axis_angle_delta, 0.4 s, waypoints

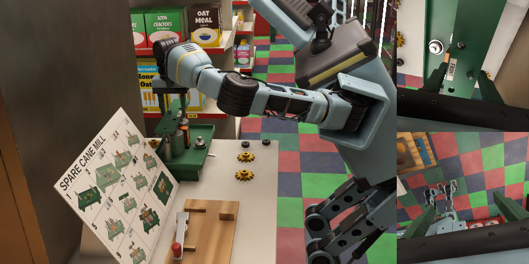R 293 -318 299, 0 0 -100, 0 -100 0, 110. L 599 186 177, 0 1 -100, 100 1 0, 58. Base. Camera 247 1469 741, 19 -88 -44, -98 -18 -7

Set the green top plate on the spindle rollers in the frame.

right position: 0.0 0.0 0.0
left position: -0.1 0.0 -1.8; gripper: 4.8
base: 0.0 0.0 0.0
